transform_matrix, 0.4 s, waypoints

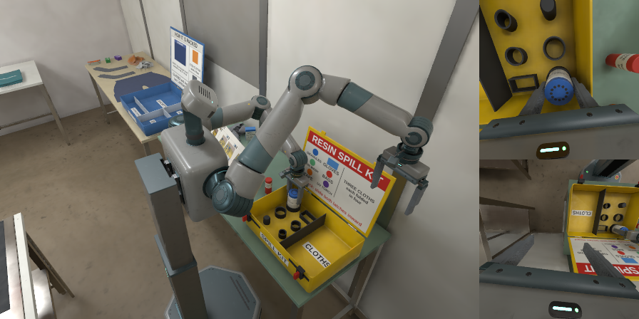R 540 -480 1346, 0 0 -100, 0 100 0, 128. L 524 -19 939, 0 0 -100, -11 99 0, 63. Base. Camera -215 -876 2094, 35 70 -63, 88 -48 -4
right matrix: -1.000 0.000 -0.001 0.540 0.000 1.000 0.000 -0.480 0.001 0.000 -1.000 1.346; gripper: 0.128
left matrix: -0.994 -0.106 0.000 0.524 -0.106 0.994 -0.001 -0.019 0.000 -0.001 -1.000 0.939; gripper: 0.063
base: 0.000 0.000 0.000

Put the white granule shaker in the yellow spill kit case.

right matrix: -1.000 0.000 -0.001 0.541 0.000 1.000 0.000 -0.480 0.001 0.000 -1.000 1.345
left matrix: -0.994 -0.106 -0.001 0.524 -0.106 0.994 -0.001 -0.018 0.001 -0.001 -1.000 0.935; gripper: 0.053
